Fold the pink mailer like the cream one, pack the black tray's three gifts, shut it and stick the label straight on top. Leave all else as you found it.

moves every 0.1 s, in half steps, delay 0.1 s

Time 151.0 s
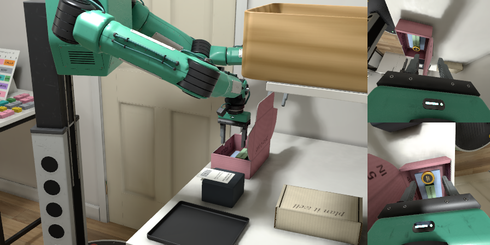C520 R544664631501600501412500547070e507580553 L592640680473582449589501455050e515597726

R460468441516502485500
R467474445523502478500
R471476446526502475500
R476476450526502475480e436496407
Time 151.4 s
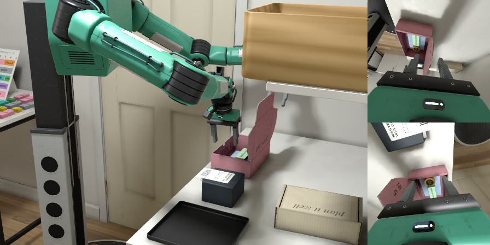C520 R536657618515598514413506549070e498578530 L592640679473582449589501455050e515597726

R487478452525502477500
R500480456526502478500
R517482464529498483500
R531486469534494490500
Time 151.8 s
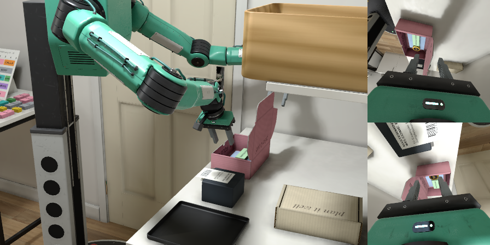C520 R535653608531589533415511551050e483577510 L592640679473582449589501455050e515597726

R546490474537494493500
R556490475537494493500
R560488477534492493500
R557486480532494492500e489516498
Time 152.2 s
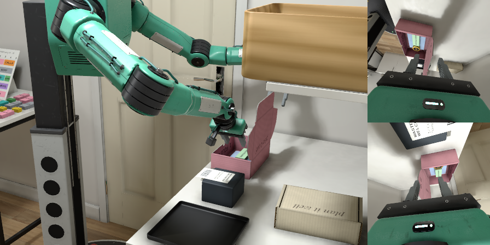C520 R546651602533575557413502549050e475575503 L592640679473582449589501455050e515597726

R534492488520498494500
hold
hold
hold
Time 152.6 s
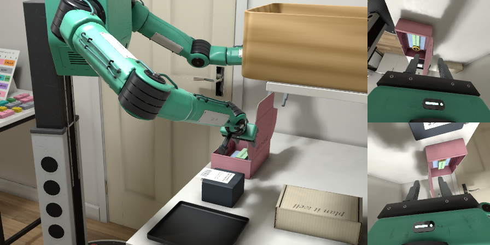C520 R552650600534567566412499547050e473577502 L592640679473582449589501455050e515597726

hold
hold
R497498503
hold
hold
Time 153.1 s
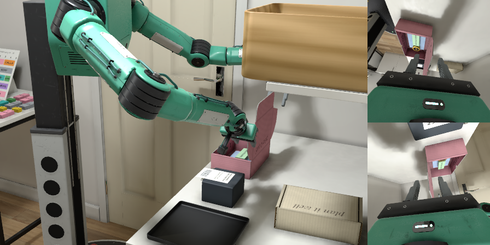C520 R552650600534567566412499547050e473577502 L592640679473582449589501455050e515597726

hold
R505514518500500500488 L494518486499502499488
R515532533500500500476 L489540471499502499476
R520540540 L487548464500502500500
R518536536500500500473 L490544466500504500474
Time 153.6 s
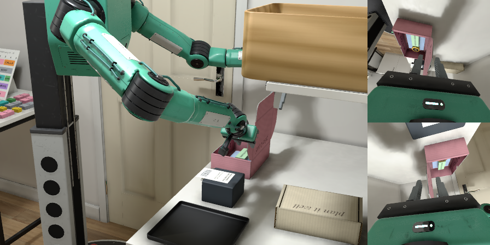C520 R554653604534567566412499547027e476580505 L591645676473582449589501454026e514598724

R509520522 L492528479
R500506508 L493508493501500499500
R499504507
R500504508 L496506493
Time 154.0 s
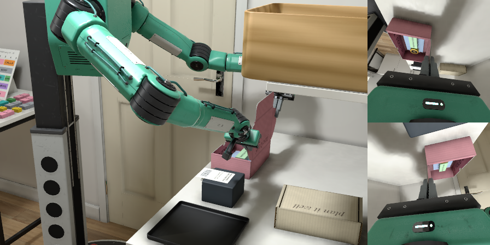C520 R557658608534567566412499547002e479584510 L590650672472582450588501453002e514600721

hold
hold
hold
R496510510500512500500e499514507 L490510493500486500500
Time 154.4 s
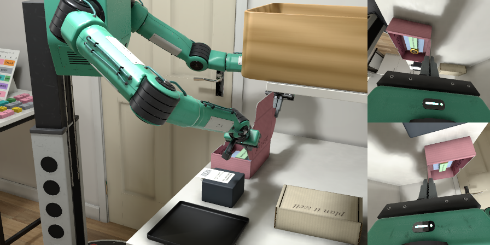C520 R557658608534567566412499547002e479584510 L590650672472582450588501453002e514599720

R492514514499526499500e480540506 L487514496500472497500
R488516519499532499500e455578513 L483516498498468496500
R489518520501534499500 L481518496499464499500
R492518520501536499500 L483518495497462500500
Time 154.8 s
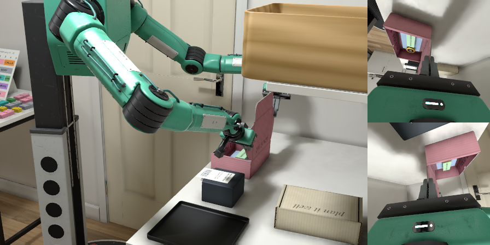C520 R555658609545567559420501560002e473592510 L589650673482582446595499467002e508605726

R494518519500536500500 L484518493497464500500
R495518520501536501500 L483518492497464500500
R494518519501536501500 L483518492497462500500
R494516519501534501500 L483518492499464501500
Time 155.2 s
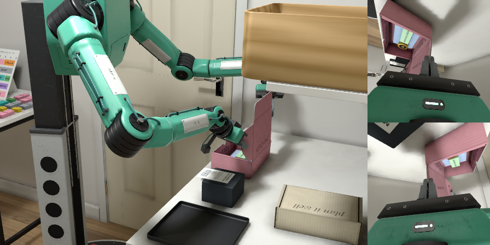C520 R553658611562565543441503580002e461610516 L586651673500581441600497495002e498614733

R495516517501534501500 L483518492499464501500
R495516517501534501500 L484518491499464501500
R495516517503534500500 L484518491499464501500
R495516517504534501500 L483516489497464503500
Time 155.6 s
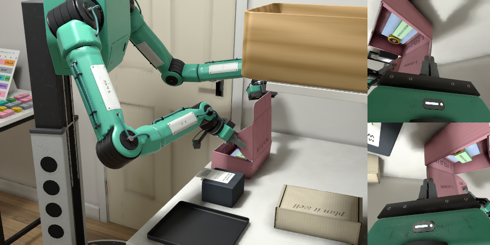C520 R552659614574563524466505594002e454623528 L583651673518579442597495523002e487621736

R496514516503534503500e492536564 L483516489496464502500
R496514516503534503500e498530564 L484516488496466502500
R499514516504534501500 L485516489497466503500
R499514516504534498500 L487516488496466502500
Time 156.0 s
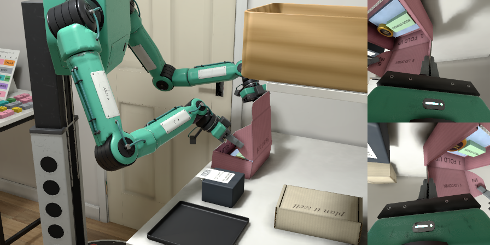C520 R551659616580560502493505600002e450632543 L581651673535577447587495550002e477627736

R500514514504532498500 L487514488494466500500
R500512514504532498500 L485514486494466500500
R502512513506534497500 L488512486494466500500e462528459
R502512513506534497500 L488512486493466502500
